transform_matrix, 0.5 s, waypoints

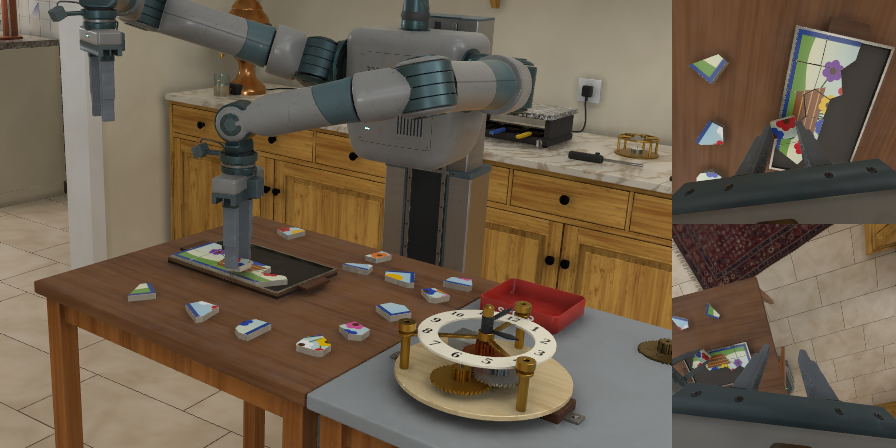R 618 -401 283, 0 0 -100, -46 -89 0, 53. L 623 -54 52, 0 0 -100, -97 -24 0, 45. Base. Camera 1874 923 607, -82 -50 -29, -53 85 4
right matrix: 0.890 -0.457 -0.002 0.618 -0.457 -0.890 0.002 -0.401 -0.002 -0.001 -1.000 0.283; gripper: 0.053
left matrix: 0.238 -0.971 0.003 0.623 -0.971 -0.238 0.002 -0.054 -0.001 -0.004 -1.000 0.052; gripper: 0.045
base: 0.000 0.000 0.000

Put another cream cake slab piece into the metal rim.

right matrix: 0.890 -0.457 -0.001 0.618 -0.457 -0.890 0.001 -0.401 -0.002 0.000 -1.000 0.283
left matrix: 0.927 -0.376 -0.002 0.583 -0.376 -0.927 0.003 -0.020 -0.003 -0.002 -1.000 0.052; gripper: 0.040
